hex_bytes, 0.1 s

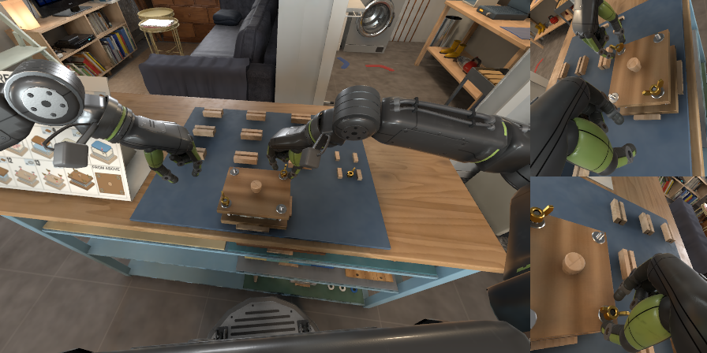R 44 380 327, -1 100 1, -80 -2 59, 16, tips 15 25 124, 15 69 125, 7 43 71, -10 41 62, -22 39 56. L -168 331 272, 1 100 0, -92 0 -40, 15, tips 15 -26 124, 15 -68 126, 6 -43 74, -10 -40 66, -22 -39 59. Base. Head -4 51. Camera 477, 0 78 63, 100 0 0

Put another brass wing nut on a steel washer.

800800800800800800D7A80080080080080080080180A80C800802816800800800800800800800800800D7F800800800800800800800800800800800800800800800800800800800800
